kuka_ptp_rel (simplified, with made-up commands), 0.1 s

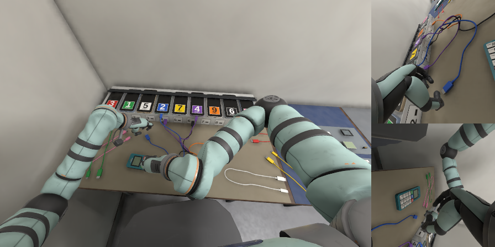R joints 77 30 -86 140 43 -97 56, 327 50 895, 65 -2 -76, 3 100 0, 13, tips 14 22 90, 15 58 91, 5 36 63. L joints 33 28 -20 103 77 -92 -2, 498 119 803, 9 4 -99, -43 90 0, 13, tips 14 -22 91, 14 -57 92, 5 -36 62. Torso joints 217. Base. Head -9 46. Camera 153 -11 1329, 57 -10 -82, -15 -99 2

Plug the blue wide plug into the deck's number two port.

R: GRIP(12.4)
L: PTP_REL {A1 -0.47, A2 -0.42, A3 -0.35, A4 -0.28, A5 -0.90, A6 0.77, A7 -0.55}
L: GRIP(12.4)
